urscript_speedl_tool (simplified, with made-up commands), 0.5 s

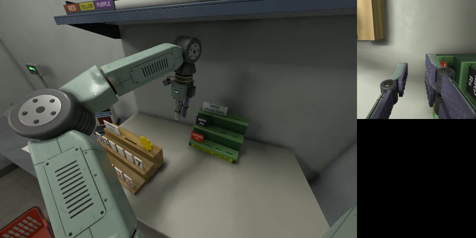R 5 274 437, -8 99 6, 51 -1 86, 24. Base. Camera 1354, 0 56 83, 100 0 0

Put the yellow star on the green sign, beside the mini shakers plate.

speedl(in_tool([0.118, -0.225, 0.020, -0.01, 0.12, 0.02]), a=5)
rq_move(204)
set_base([0.000, 0.000, 0.000])
